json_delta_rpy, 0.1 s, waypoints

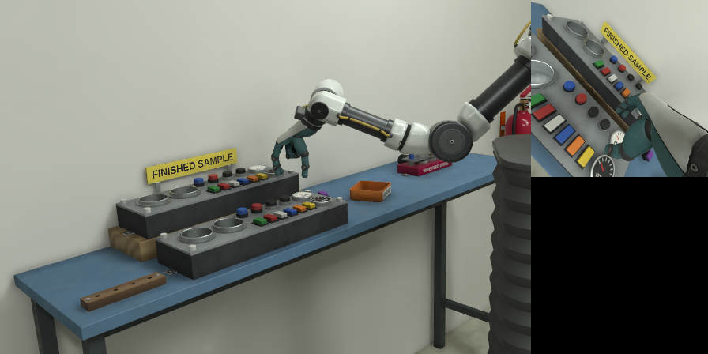R 635 -177 155, 0 0 -100, 94 -33 0, 63, tips 15 9 125, 24 87 127, 6 87 126, -10 40 66, -21 39 59. Base. Camera 271 1340 535, 27 -93 -24, -96 -26 -6

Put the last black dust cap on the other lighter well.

{"arm": {"position": {"x": -1.8, "y": 0.1, "z": 17.4}, "rotation": {"roll": 0.0, "pitch": 0.2, "yaw": 0.0}, "grip": 1.00, "thumb": {"thumb_x": 0.0, "thumb_y": -20.4, "thumb_z": -1.8}, "index": {"index_x": -0.1, "index_y": 18.7, "index_z": -1.8}, "middle": {"middle_x": 0.4, "middle_y": 19.3, "middle_z": -0.8}, "ring": {"ring_x": -0.1, "ring_y": 0.2, "ring_z": -0.5}, "little": {"little_x": 0.3, "little_y": -0.1, "little_z": 0.0}}, "base": {"forward": -0.4, "left": -0.5, "turn_left": 0.0}}
